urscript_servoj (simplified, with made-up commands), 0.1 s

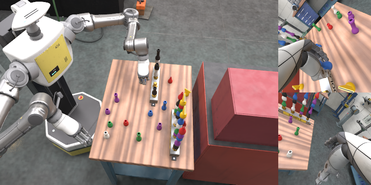R joints 50 79 -16 122 -104 94 -132, 510 -299 264, 0 0 -100, 100 0 0, 104, tips 9 -10 133, 25 112 135, 7 113 135, -11 113 131. L joints 46 66 -40 127 74 -71 0, 575 226 108, 9 17 -98, -45 89 11, 24, tips 15 -29 134, 26 -70 135, 7 -68 135, -11 -44 65. Torso joints 660. Base. Camera 943 -506 1196, -26 48 -83, 88 48 0
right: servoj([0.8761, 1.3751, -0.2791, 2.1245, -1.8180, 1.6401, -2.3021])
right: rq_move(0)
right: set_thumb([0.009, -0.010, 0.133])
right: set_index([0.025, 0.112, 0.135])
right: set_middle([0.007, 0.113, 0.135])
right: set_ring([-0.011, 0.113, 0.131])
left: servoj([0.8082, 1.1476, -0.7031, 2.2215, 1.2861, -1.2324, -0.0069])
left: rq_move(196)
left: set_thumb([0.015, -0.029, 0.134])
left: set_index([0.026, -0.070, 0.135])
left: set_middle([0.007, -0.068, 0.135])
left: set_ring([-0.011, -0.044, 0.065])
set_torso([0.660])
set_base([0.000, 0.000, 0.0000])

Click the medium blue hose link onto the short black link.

right: servoj([0.8768, 1.3741, -0.2802, 2.1238, -1.8195, 1.6403, -2.3025])
left: servoj([0.8033, 1.2627, -0.6203, 2.3165, 1.3304, -1.2701, 0.1665])
left: rq_move(233)
left: set_thumb([0.015, -0.042, 0.131])
left: set_index([0.024, -0.064, 0.134])
left: set_middle([0.007, -0.061, 0.133])
left: set_ring([-0.011, -0.045, 0.063])
set_base([0.000, 0.000, 0.0003])
